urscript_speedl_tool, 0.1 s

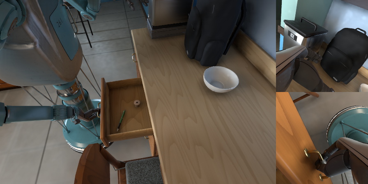R -262 705 457, 79 19 59, -22 98 -3, 0, tips 15 45 122, 21 51 126, 5 51 124. L -11 296 778, 70 48 -53, -54 -12 -83, 96, tips 15 12 123, 21 -106 124, 4 -106 125. Camera 736, -5 77 63, 100 7 0

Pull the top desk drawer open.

speedl(in_tool([-0.023, 0.012, -0.045, 0.00, 0.00, 0.00]), a=5) # right
rq_move(255) # right
set_thumb([0.000, 0.000, 0.000]) # right
set_index([0.000, 0.000, 0.000]) # right
set_middle([0.000, 0.000, 0.000]) # right
speedl(in_tool([0.000, 0.000, 0.000, 0.00, 0.00, 0.00]), a=5) # left
rq_move(0) # left
set_thumb([0.000, 0.000, 0.000]) # left
set_index([0.000, 0.000, 0.000]) # left
set_middle([0.000, 0.000, 0.000]) # left
